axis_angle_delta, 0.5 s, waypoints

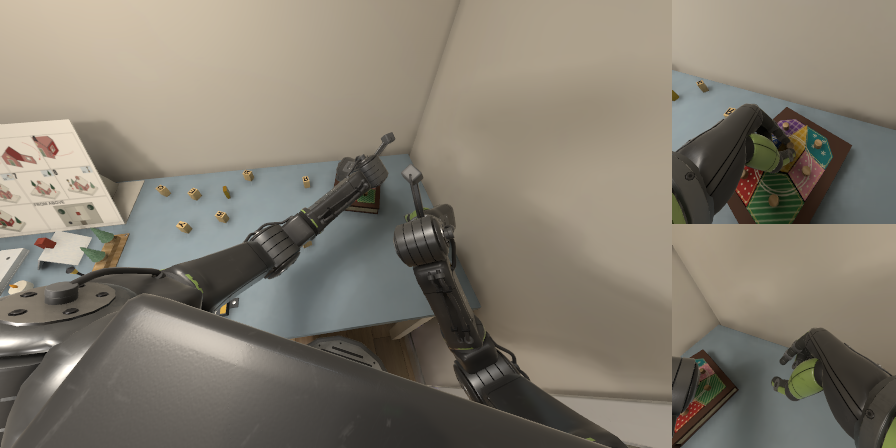R 455 -72 162, 52 33 -79, 52 -85 -1, 12, tips 15 28 124, 15 66 126, 6 44 75, -10 40 66, -21 40 59. L 654 113 54, 46 -18 -87, -37 -93 0, 1, tips 17 -34 124, 16 -57 126, 7 -45 65, -10 -42 58, -22 -41 52. Base. Camera 91 20 608, 53 16 -83, 28 -96 0

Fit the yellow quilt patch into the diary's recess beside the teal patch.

right position: 0.0 0.0 0.0; gripper: 1.2; thumb: 0.0 0.0 0.0; index: 0.0 0.1 0.0; middle: 0.0 0.0 0.0; ring: 0.0 0.0 0.0; little: 0.0 0.0 0.0
left position: 0.0 0.0 -0.6; gripper: 0.0; thumb: 0.0 -0.7 -0.2; index: 0.1 0.8 -0.2; middle: 0.0 0.0 0.0; ring: 0.0 0.0 -0.1; little: 0.1 0.1 -0.1
base: 0.0 -0.1 0.0
